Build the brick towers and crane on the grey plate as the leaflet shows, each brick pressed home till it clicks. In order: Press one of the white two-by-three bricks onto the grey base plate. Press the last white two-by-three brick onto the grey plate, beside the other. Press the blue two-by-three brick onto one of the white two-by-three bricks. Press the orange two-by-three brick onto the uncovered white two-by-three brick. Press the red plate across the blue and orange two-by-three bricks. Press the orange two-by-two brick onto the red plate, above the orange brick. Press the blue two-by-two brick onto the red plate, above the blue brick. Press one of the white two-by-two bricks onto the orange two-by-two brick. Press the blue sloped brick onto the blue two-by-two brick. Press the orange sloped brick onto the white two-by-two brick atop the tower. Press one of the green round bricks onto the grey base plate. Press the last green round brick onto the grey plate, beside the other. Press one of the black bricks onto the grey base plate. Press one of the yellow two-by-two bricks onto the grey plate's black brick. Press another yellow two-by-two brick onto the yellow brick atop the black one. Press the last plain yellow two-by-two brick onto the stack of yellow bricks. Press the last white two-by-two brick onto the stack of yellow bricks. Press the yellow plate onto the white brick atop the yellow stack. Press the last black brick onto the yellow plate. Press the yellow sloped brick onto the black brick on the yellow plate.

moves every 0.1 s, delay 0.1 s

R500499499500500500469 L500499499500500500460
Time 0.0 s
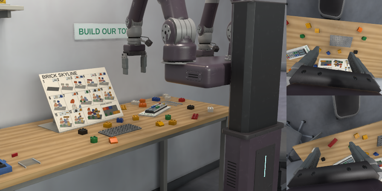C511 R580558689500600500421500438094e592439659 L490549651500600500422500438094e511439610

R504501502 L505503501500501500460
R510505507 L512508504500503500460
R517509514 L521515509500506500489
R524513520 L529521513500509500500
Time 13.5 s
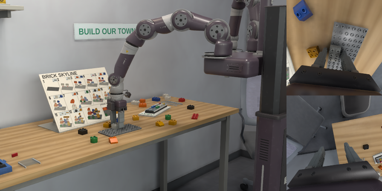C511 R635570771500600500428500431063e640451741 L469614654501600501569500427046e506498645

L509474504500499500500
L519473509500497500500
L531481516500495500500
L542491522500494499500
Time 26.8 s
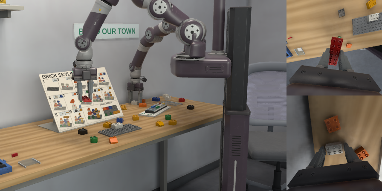C511 R490615795500600500585500447047e518506758 L440570601500600500593500536030e481456604

R501499499501500500490
R500499499500500500490
R500499499499500500490
hold
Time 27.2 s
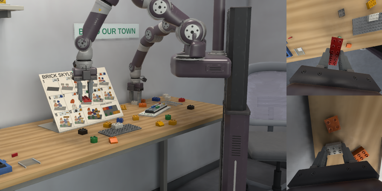C511 R490615795500600500585500447046e518506758 L440570601500600500593500536030e481456604

R501499500
hold
hold
R501499499
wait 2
R501490499
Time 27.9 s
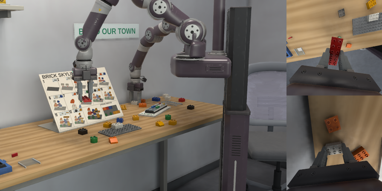C511 R490615795500600500585500447046e518506758 L440570601500600500593500536030e481456604

R501480497501501500500
R501473487500505500500
R500471474499509500500
R500477461499512500500
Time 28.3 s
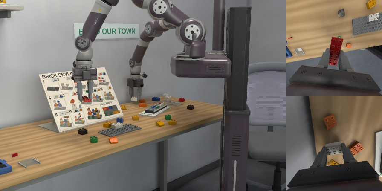C511 R490609793500600500583501445046e518497757 L440570601500600500593500536030e481456604

R500487451500514499500
R500494446500515499500
R499496445499516500500
R500497445499517500500
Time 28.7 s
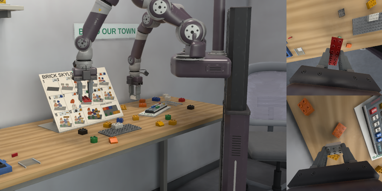C511 R489602770500600501568501427046e514484748 L440570601500600500593500536030e481456604

R500498445499517500500
R499498446499517500500
R499497445499518500500
R498497445499518500500
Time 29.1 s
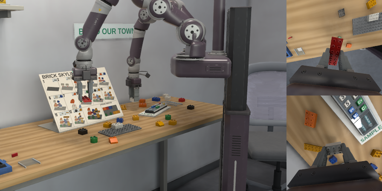C511 R488601750500600501550501414046e509479735 L440570601500600500593500536030e481456604

R497498446499518500500
R495498446499518500500
R493498446499518501500
R491498446498519501500
